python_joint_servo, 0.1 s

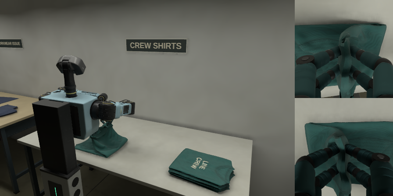R joints 76 4 -91 113 79 -100 23, 262 40 153, -1 -13 -99, 6 99 -13, 3, tips 19 -12 129, 19 7 128, -19 9 129, -19 -9 129. L joints 87 28 -96 100 -91 75 -22, 444 30 152, -1 -14 -99, -6 -99 14, 5, tips 19 13 129, 19 -9 128, -19 -9 128, -19 10 129. Torso joints 742. Base. Camera -881 -912 865, 87 39 -30, 40 -92 -2
right.servo_j([1.321, 0.068, -1.597, 1.981, 1.379, -1.751, 0.408])
right.gripper.move(0.003)
right.move_thumb(0.019, -0.012, 0.129)
right.move_index(0.019, 0.007, 0.128)
right.move_middle(-0.019, 0.009, 0.129)
right.move_ring(-0.019, -0.009, 0.129)
left.servo_j([1.514, 0.488, -1.682, 1.742, -1.594, 1.313, -0.376])
left.gripper.move(0.005)
left.move_thumb(0.019, 0.013, 0.129)
left.move_index(0.019, -0.009, 0.128)
left.move_middle(-0.019, -0.009, 0.128)
left.move_ring(-0.019, 0.010, 0.129)
torso.move(0.742)
base.move(0.000, 0.000, 0.000)

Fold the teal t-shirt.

right.servo_j([1.321, 0.069, -1.597, 1.982, 1.380, -1.751, 0.407])
right.gripper.move(0.000)
right.move_thumb(0.018, 0.010, 0.117)
right.move_index(0.019, -0.023, 0.107)
right.move_middle(-0.019, -0.024, 0.106)
right.move_ring(-0.019, 0.023, 0.107)
left.servo_j([1.514, 0.488, -1.681, 1.741, -1.593, 1.312, -0.377])
left.gripper.move(0.000)
left.move_thumb(0.019, -0.009, 0.117)
left.move_index(0.019, 0.021, 0.108)
left.move_middle(-0.019, 0.021, 0.107)
left.move_ring(-0.019, -0.022, 0.107)
